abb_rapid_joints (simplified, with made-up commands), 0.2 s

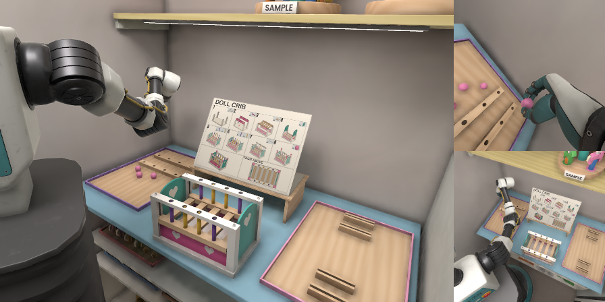R joints 47 33 62 50 -84 -59, 594 -453 199, 10 -13 -99, 73 69 -2, 19, tips 15 28 124, 24 60 126, 6 63 125, -10 43 56, -22 42 51. Torso joints 379. Base. Camera -610 -190 601, 81 -43 -40, -45 -89 3
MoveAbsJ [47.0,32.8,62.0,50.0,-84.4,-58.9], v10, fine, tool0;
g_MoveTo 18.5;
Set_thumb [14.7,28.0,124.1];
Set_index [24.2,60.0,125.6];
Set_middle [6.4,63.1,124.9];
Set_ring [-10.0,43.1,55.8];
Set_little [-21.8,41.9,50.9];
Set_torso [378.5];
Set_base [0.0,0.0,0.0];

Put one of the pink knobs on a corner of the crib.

MoveAbsJ [46.7,32.3,60.7,49.5,-83.7,-59.6], v150, fine, tool0;
g_MoveTo 3.8;
Set_thumb [15.7,38.1,121.9];
Set_index [22.6,55.1,123.4];
Set_middle [6.2,57.4,122.8];
Set_ring [-10.2,43.4,55.6];
Set_little [-21.1,41.1,51.4];
Set_torso [404.4];
